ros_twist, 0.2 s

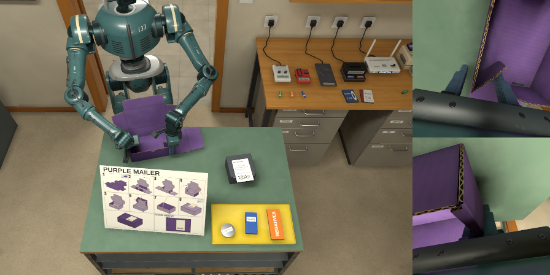R 459 -96 910, -53 3 -85, -1 -100 -2, 9. L 543 91 934, 1 -15 -99, -100 0 -1, 50. Base. Camera 1459 14 2269, -57 16 -81, 24 97 2

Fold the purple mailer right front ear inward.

right_twist: {linear: {x: 0.000, y: 0.000, z: 0.000}, angular: {x: 0.00, y: 0.00, z: 0.00}}
right_gripper: {position: 0.005}
left_twist: {linear: {x: -0.001, y: 0.117, z: -0.001}, angular: {x: 0.00, y: 0.00, z: 0.00}}
left_gripper: {position: 0.054}
cmd_vel: {linear: {x: 0.000, y: 0.000}, angular: {z: 0.00}}
